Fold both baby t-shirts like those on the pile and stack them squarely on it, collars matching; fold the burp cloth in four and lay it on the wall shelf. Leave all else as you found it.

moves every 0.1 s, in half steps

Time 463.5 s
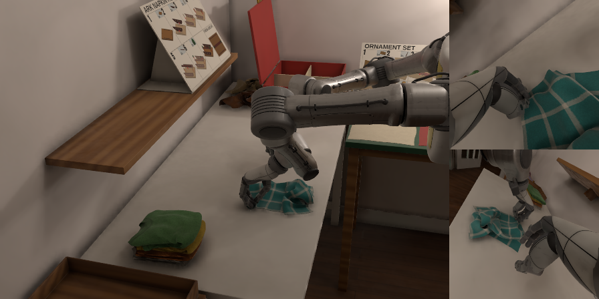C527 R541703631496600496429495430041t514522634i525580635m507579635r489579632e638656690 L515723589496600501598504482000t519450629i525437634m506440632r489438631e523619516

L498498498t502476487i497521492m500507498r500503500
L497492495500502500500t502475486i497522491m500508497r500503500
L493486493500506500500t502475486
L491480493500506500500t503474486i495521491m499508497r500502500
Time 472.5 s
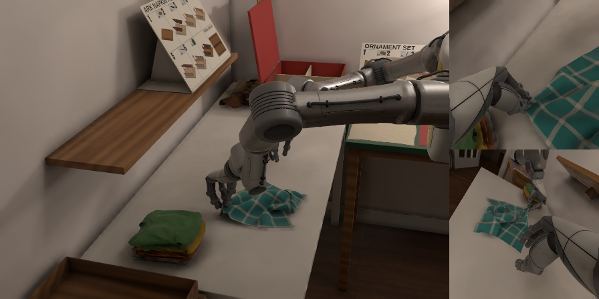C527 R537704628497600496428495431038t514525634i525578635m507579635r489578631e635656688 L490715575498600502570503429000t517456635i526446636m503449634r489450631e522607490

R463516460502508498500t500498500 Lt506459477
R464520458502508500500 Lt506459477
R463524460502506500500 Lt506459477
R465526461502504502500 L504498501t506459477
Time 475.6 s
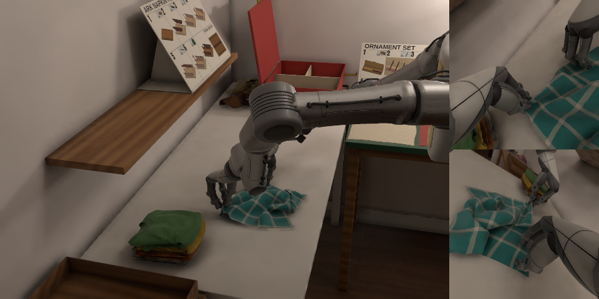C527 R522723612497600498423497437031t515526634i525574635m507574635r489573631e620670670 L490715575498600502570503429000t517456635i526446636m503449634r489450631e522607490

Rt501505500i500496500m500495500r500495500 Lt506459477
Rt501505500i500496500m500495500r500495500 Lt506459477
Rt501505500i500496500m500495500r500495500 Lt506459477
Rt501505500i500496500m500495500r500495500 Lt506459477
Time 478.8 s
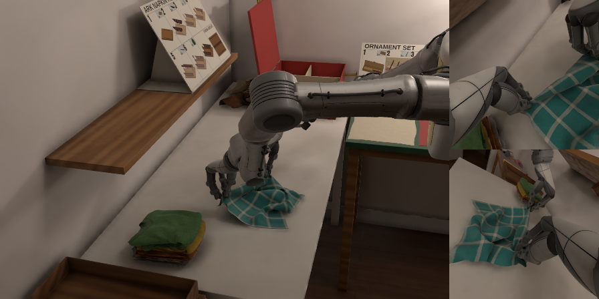C527 R525709612496600497421495439000t517544634i527557636m504552635r489551632e622666673 L490706577497600504566505425000t517456635i526446636m503449634r489450631e522601489

R522436499500504500500t506541477 L503452523502514500500t506459477
R527438498498504502500t506541477 L502448529502518500500t506459477
R531442496t506541477 L503446535500522500500t506459477
R535444497500502500500t506541477 L504448539500524502500t506459477
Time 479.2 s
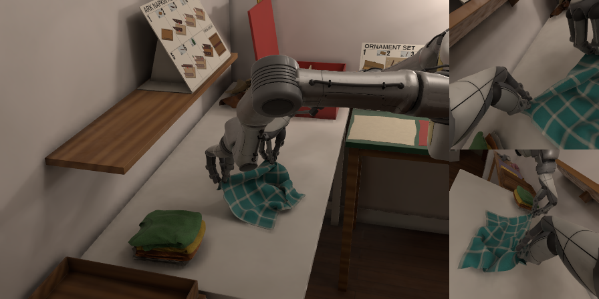C527 R530697612495600496420493441000t517544634i527557636m504552635r489551632e624663678 L490696583497600505555506416000t517456635i526446636m503449634r489450631e523594492

R535446499500504500500t506541477 L506450543502524502500t506459477
R533450497t506541477 L506450543502524500500t506459477
R533452497498502500500t506541477 L506450545502524500500t506459477
R531452498500502500500t506541477 L508452546500524500500t506459477
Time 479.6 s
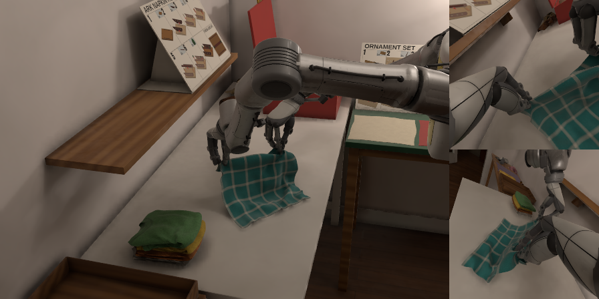C527 R537686611494600496418493443000t517544634i527557636m504552635r489551632e626659681 L491687593497600506539507408000t517456635i527446636m503449634r489450631e524587498

R528454500t506541477 L510452546500524500500t506459477
R524454499t506541477 L510452546500524500500t506459477
R524452501t506541477 L512454546500522500500t506459477
R522454503t506541477 L514454546500520500500t506459477
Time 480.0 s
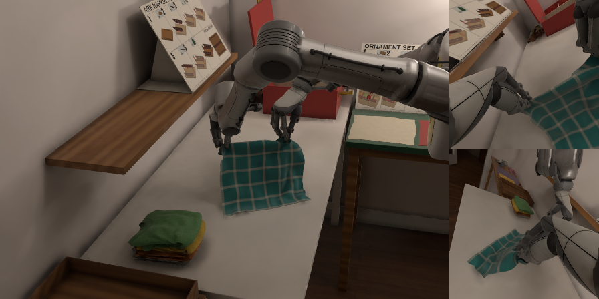C527 R541677612494600496418493443000t518545634i527558636m504552635r489551632e627655685 L493677603498600506524507403000t518455635i527446636m503449634r489450631e525580506

R520456503t506540477 L515456547502520500500t506459477
R520458505t506540477 L515456549502520500500t506459477e510494544
R520460505t506540477 L515458549500520500500t506459477e512496546
R518460505t506540477 L515460549500518500500t506459477e513494550
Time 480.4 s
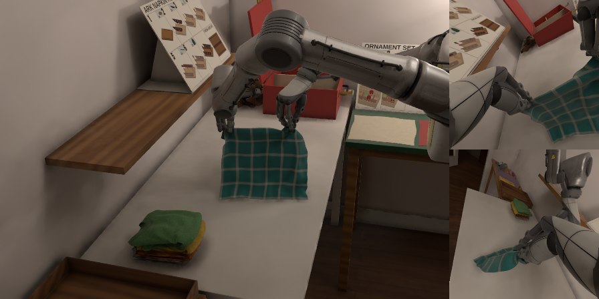C527 R545669613494600497418493443000t518545634i527558636m504552635r489551632e627650688 L496669613499600507509507401000t518455634i527446636m503449634r489450631e528576515

R517460507t506540477 L515458551500518500500t506459477e511494550
R515460508t506540477 L517460549500518500500t506459477e511498550
R513460510t506540477 L517460551500518500500t506459477e513500550
R511462510t506540477 L517462551502516500500t506459477e515502553
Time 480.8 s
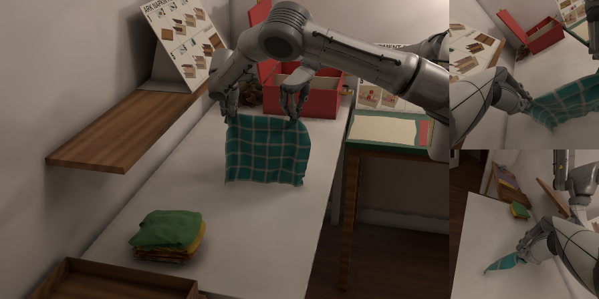C527 R548661615494600496418493443000t518545634i527558636m504552635r489551632e628645691 L499661624500600507497506400000t518455634i527446636m503449634r489450631e531574524

R508462513500500498500t505540477 L517462551500514500500t506459477e516502555
R508466515t505540477 L518464545498514500500t506459477e515506551
R506470515500500498500t505540477 L515470537498510500500t506459477e508514540
R505480509t505540477 L509482523500506500500t506460477e504518527
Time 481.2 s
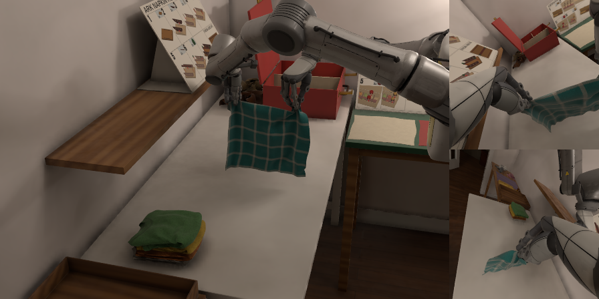C527 R549654619495600497418494443000t518545634i527558636m504552635r489551632e629639693 L502654633501600505488505401000t518455634i527446636m503448634r489450631e534573533

R502490502t505540477 L505490509500504500500t506460477e500516516
Rt505540477 Lt506460477
Rt505540477 Lt506460477
R503498496t505540477 Lt506460477
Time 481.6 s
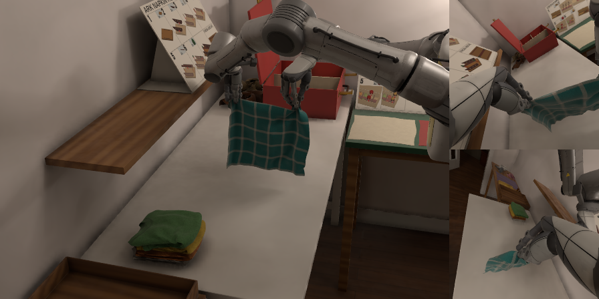C527 R549654619495600497418494443000t518545634i527558636m504552635r489551632e630638693 L502654634501600505487505401000t518455634i527446636m503448634r489450631e534574535

Rt505540477 Lt506460477
Rt505540477 Lt506460477
Rt505540477 Lt506460477
Rt505540477 L501498494t506460477
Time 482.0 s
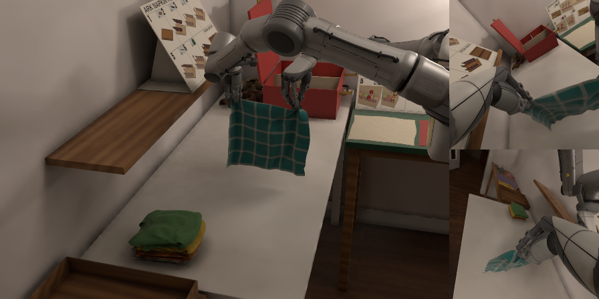C527 R549654619495600497418494443000t518545634i527558636m504552635r489551632e630638693 L502654634501600505487505401000t518455634i527446636m503448634r489450631e534574535

Rt505540477 Lt506460477
Rt505540477 Lt506460477
Rt505540477 Lt506460477
Rt505540477 Lt506460477
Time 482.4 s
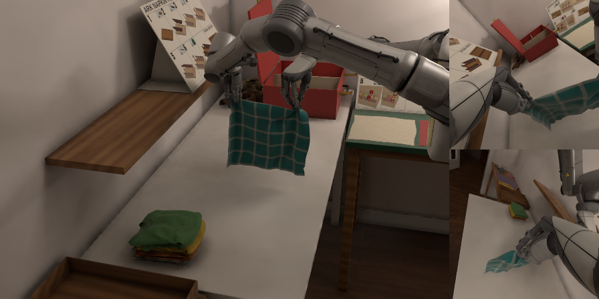C527 R549654619495600497418494443000t518545634i527558636m504552635r489551632e630638693 L502654634501600505487505401000t518455634i527446636m503448634r489450631e534574534

Rt505540477 Lt506460477
Rt505540477 Lt506460477
Rt505540477 Lt506460477
Rt505540477 Lt506460477
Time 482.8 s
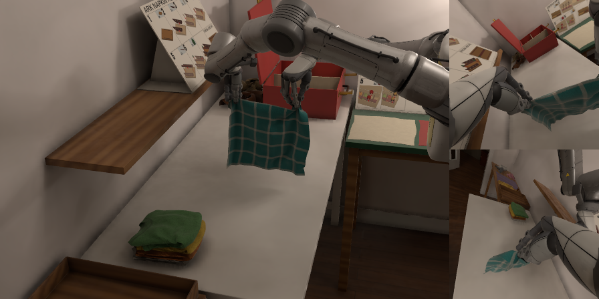C527 R549654619495600497418494443000t518545634i527558636m504552635r489551632e630638693 L502654634501600505487505401000t518455634i527446636m503448634r489450631e534574534

Rt505540477 Lt506460477
Rt505540477 Lt506460477
Rt505540477 Lt506460477
Rt505540477 Lt506460477
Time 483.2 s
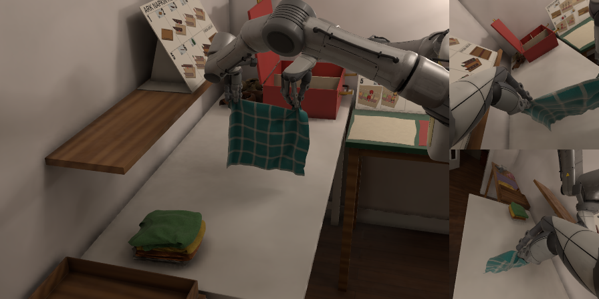C527 R549654619495600497418494443000t518545634i527558636m504552635r489551632e630638693 L502654634501600505487505401000t518455634i527446636m503448634r489450631e534574534

Rt505540477 Lt506460477
Rt505540477 Lt506460477
Rt505540477 Lt506460477
Rt505540477 Lt506460477
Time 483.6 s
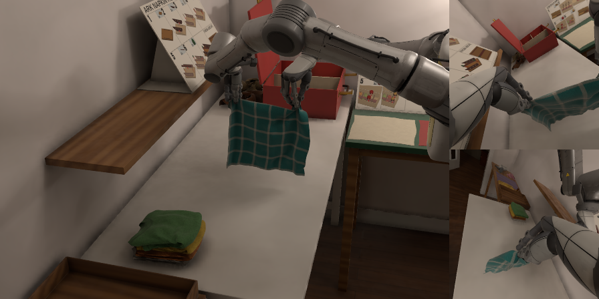C527 R549654619495600497418494443000t518545634i527558636m504552635r489551632e630638693 L502654634501600505487505401000t518455634i527446636m503448634r489450631e534574534

Rt505540477 Lt506460477
Rt505540477 Lt506460477
Rt505540477 Lt506460477
Rt505540477 Lt506460477
Rt505540477 Lt506460477
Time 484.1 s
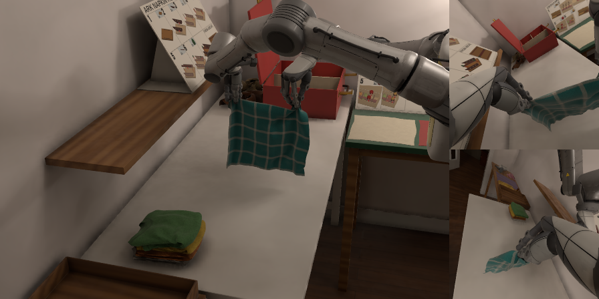C527 R549654619495600497418494443000t518546634i527558636m504552635r489551632e630638693 L502654634501600505487505401000t518455634i527446636m503448634r489450631e534574534

Rt505540477 Lt506460477
Rt505540477 Lt506460477
Rt505540477 Lt506460477
Rt505540477 Lt506460477
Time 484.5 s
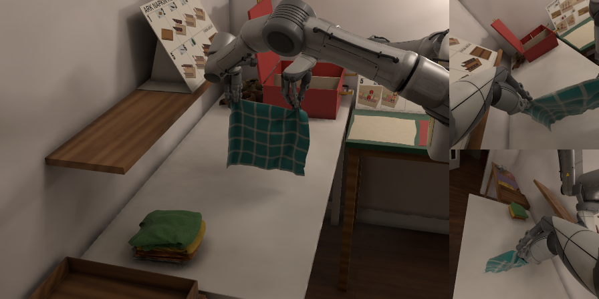C527 R549654619495600497418494443000t518546634i527558636m504552635r489551632e630638693 L502654634501600505487505401000t518455634i527446636m503448634r489450631e534574534

Rt505540477 Lt506460477
Rt505540477 Lt506460477
Rt505540477 Lt506460477
Rt505540477 Lt506460477
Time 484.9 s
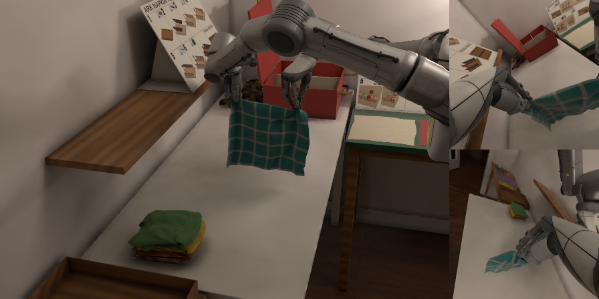C527 R549654619495600496418494443000t518546634i527558636m504552635r489551632e630638693 L502654634501600505487505401000t518455634i527446636m503448634r489450631e534574534

Rt505539477 Lt506460477
Rt505539477 Lt506460477
Rt505539477 Lt506460477
Rt505539477 Lt506460477
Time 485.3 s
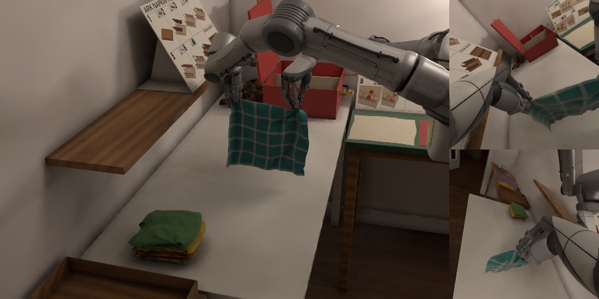C527 R549654619495600497418494443000t518546634i527558636m504552635r489551632e630638693 L502654634501600505487505401000t518455634i527446636m503448634r489450631e534574534

Rt505539477 Lt506460477
Rt505539477 Lt506460477
Rt505539477 Lt506460477
Rt505539477 Lt506460477
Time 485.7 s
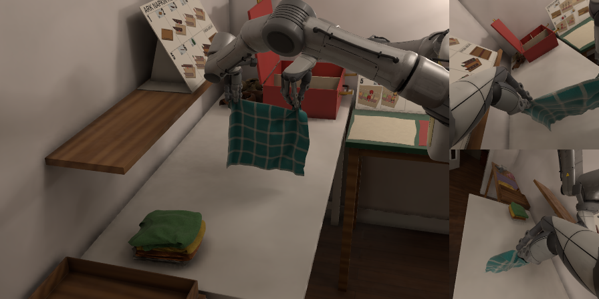C527 R549654619495600497418494443000t518546634i527558636m504552635r489551632e630638693 L502654634501600505487505401000t518455634i527446636m503448634r489450631e534574534

Rt505539477 Lt506460477
Rt505539477 Lt506460477
Rt505539477 Lt506460477
Rt505539477 Lt506460477
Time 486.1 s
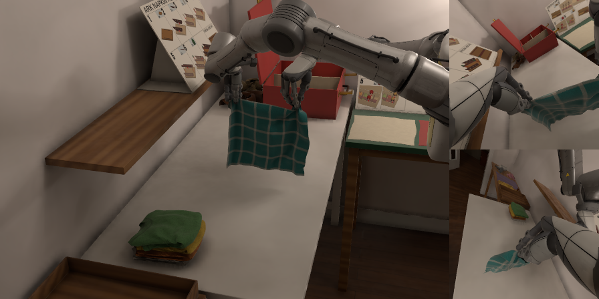C527 R549654619495600497418494443000t518546634i527558636m504552635r489551632e630638693 L502654634501600505487505401000t518455634i527446636m503448634r489450631e534574534

Rt505539477 Lt506460477
Rt505539477 Lt506460477
Rt505539478 Lt506460477
Rt505539478 Lt506460477
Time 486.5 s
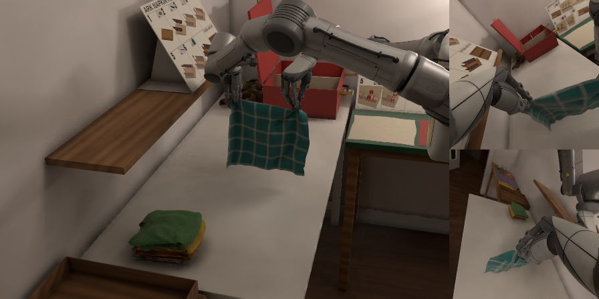C527 R549654619495600497418494443000t518546634i527558636m504552635r489551632e630638693 L502654634501600505487505401000t518455634i527446636m503448634r489450631e534574534

Rt505539478 Lt506460477
Rt505539477 Lt506460477
Rt505539477 Lt506460477
Rt505539478 Lt506460477
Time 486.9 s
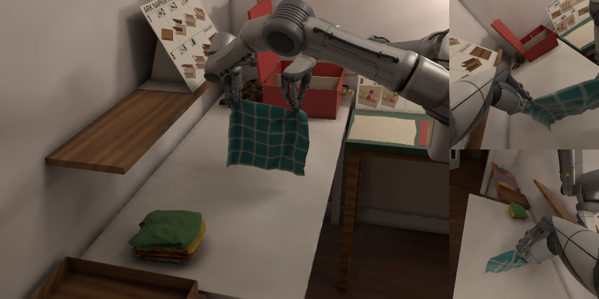C527 R549654619495600497418494443000t518546634i527559636m504552635r489551632e630638693 L502654634501600505487505401000t518455634i527446636m503448634r489450631e534574534

Rt505539478 Lt506460477
Rt505539478 Lt506460477
Rt505539477 Lt506460477
Rt505539477 Lt506460477
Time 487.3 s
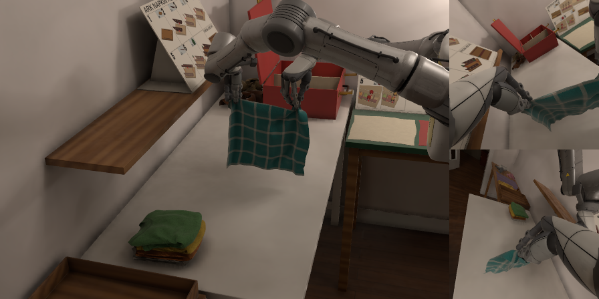C527 R549654619495600497418494443000t518546634i527559636m504552635r489551632e630638693 L502654634501600505487505401000t518455634i527446636m503448634r489450631e534574534

Rt505539477 Lt506460477
Rt505539477 Lt506460477
Rt505539477 Lt506460477
Rt505539477 Lt506460477
Rt505539477 Lt506460477
R501504496t505539477 L503502496t506460477
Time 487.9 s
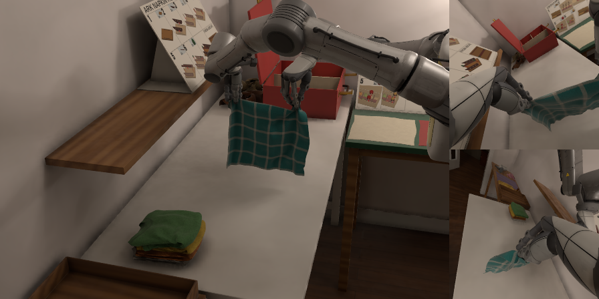C527 R549654619495600497418494443000t518546634i527559636m504552635r489551632e630638693 L502654634501600505487505401000t518455634i527446636m503448634r489450631e534574534

R501514494t505539477 L501514494502500500500t506460477
R499526490t505539477 L500528488t506460477
R497538481500502502500t505539477 L495538479502500500500t506460477
R494544471500504502500t505539477 L492542471t506460477
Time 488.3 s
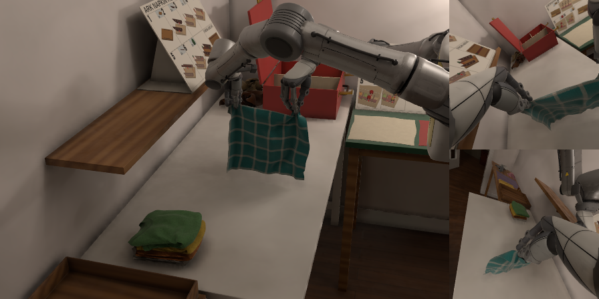C527 R549659618495600496418494443000t518546634i527559636m504552635r489551632e630642692 L502659632500600506487506401000t518455634i527446636m503448634r489450631e532577533

R491540462500506502500t505539477 L489540462502500498500t506460477
R488532454500510502500t505539477 L488534456502502498500t506460477
R489530450500514500500t505539477 L485528451t506460477
R489530452500516500500t505539477 L487530452500504500500t506460477
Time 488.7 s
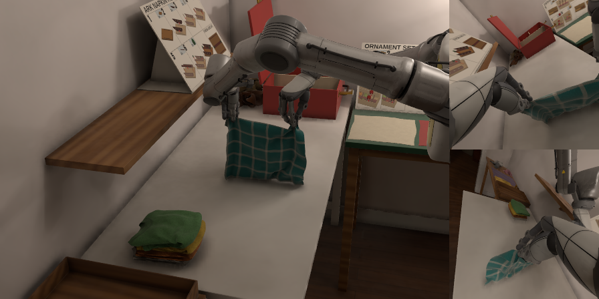C527 R546667609494600496414493449000t518547634i527559636m504552635r489551632e625650686 L499667624501600507486507401000t518455634i527446636m503448634r489450631e528582526

R488532454500516500500t505539477 L488530456t506460477
R490534456500516502500t505539478 L490534458t506460477
R490536458502516502500t505538478 L490536458500502500500t506460477
R490536460502516500500t505538477 L490538458500504500500t506460477
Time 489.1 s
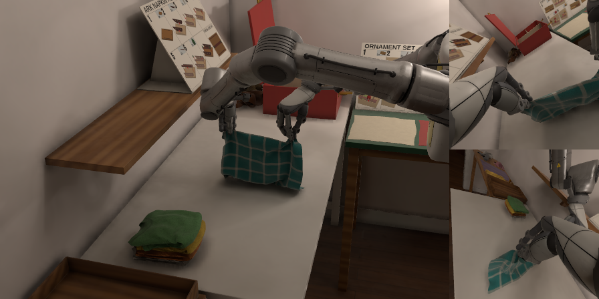C527 R544674601494600497409493459000t518547634i527559637m504552635r489551632e619659678 L496674615501600507484507401000t518455634i527446636m503448634r489450631e526587519

R490538458500518500500t505538478 L488536460t506460477
R490538458500518500500t505538478 L488538460500504500500t506460477
R490538460500518502500t505538478 L490538458t506460477
R490536460502518502500t505538478 L492536460500504500500t506460477
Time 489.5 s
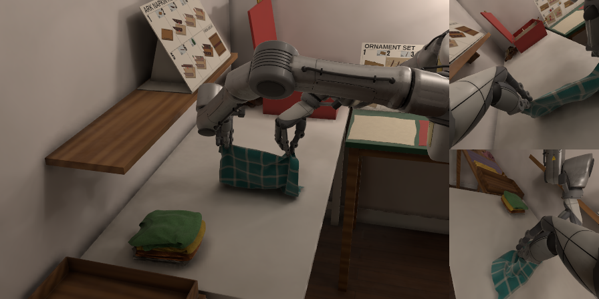C527 R541682592494600498404493472000t518547634i527559637m504551635r489551632e615667669 L493682607501600507482507402000t518455634i527446636m503448634r489450631e523593513

R492536458502518500500t505538478 L490536460t506460477
R490538458500518500500t505538478 L490536460t506460477
R490538460500518502500t505538478 L490538458498502500500t506460477
R490538460500520502500t505538478 L490536460498504500500t506460477
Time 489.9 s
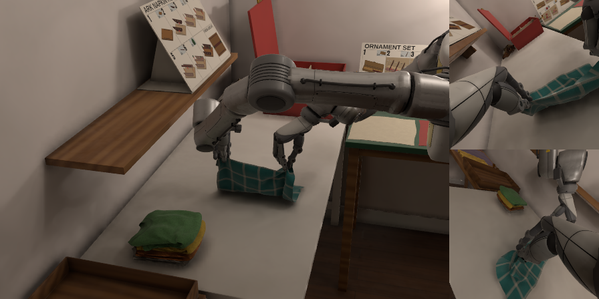C527 R538691584493600499401493484000t518547634i527559637m504551635r489551632e612674658 L491691599502600507480507402000t518455634i527446636m503448634r489450631e522599508

R492536460500520500500t505538478 L489536462500504500500t506460477
R491538462500522500500t505538478 L491538462500504502500t506460477
R491540462500524500500t505538478 L491540462t506460477
R491538466500522498500t505538478 L492536469498502502500t506460477
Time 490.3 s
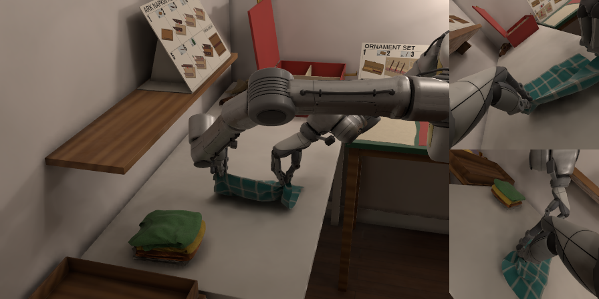C527 R536699576494600500400494500000t518547634i527559637m504551635r489551632e610681646 L488699591501600507478507403000t518455634i527446636m503448634r489450631e521605503

R494530475502516498500t505538478 L496528475t506460477
R498518486500512500500t505538478 L498518486498502500500t506460477
R501506494500506500500t505538478e495500493 Lt506460477
Rt505538478 Lt506460477
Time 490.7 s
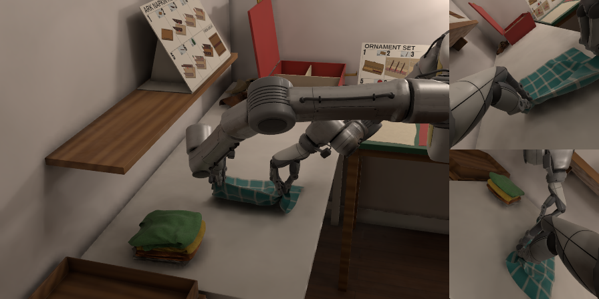C527 R535703572495600500401495509000t518547634i527559637m504551634r489551632e609683640 L487704587502600506477506403000t518455634i527446636m503448634r489450631e521608502

Rt505538478 Lt506460477
Rt505538478 Lt506460477
Rt505538478 Lt506460477
Rt505538478 Lt506460477
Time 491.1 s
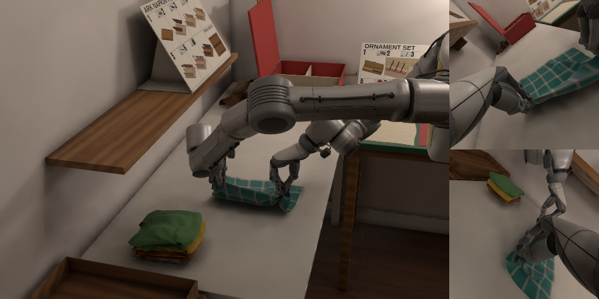C527 R535703572495600501401495509000t518547634i527559637m504551634r489551632e608683640 L487703587502600505477506403000t518455634i527446636m503448634r489450631e521608502

R504500503t505538478 L504496503t506460477
Rt505538478 Lt506460477
R504498503t505538478 Lt506460477
Rt505538478 Lt506460477
Rt505538478 Lt506460477
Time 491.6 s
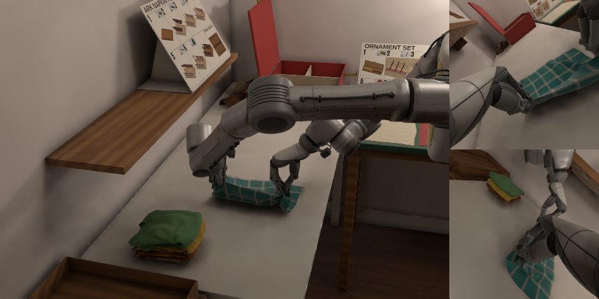C527 R535703573495600501401495509000t518547634i527559637m504551634r489551632e609683641 L487703588501600505477506403000t518455634i527446636m503448634r489450631e521608503

Rt505538478 Lt506460477
Rt505538478 Lt506460477
Rt505538478 Lt506460477
Rt505538478 Lt506460477
Rt505538478 Lt506460477
Rt505538478 Lt506460477
Rt505538478 Lt506460477
Rt505538478 Lt506460477
Rt505538478 Lt506460477
Rt505538478 Lt506460477
Rt505538478 Lt506460477
Rt505538478 Lt506460477
